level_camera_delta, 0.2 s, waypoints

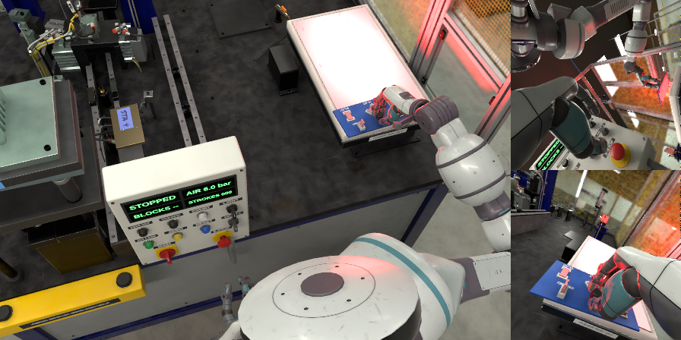R 380 1157 951, -18 96 21, -22 -24 94, 11, tips 21 42 153, 34 73 154, 9 73 154. L -66 1233 427, -9 -14 99, -65 76 5, 50, tips 21 -23 153, 30 -93 154, 6 -93 154. Base. Camera 1413, -1 84 54, 100 1 0

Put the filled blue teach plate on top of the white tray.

R505502555502500500489t504532487i496483494m499483492 L500500500500500500501t500500500i500500500m500500500 B500500500
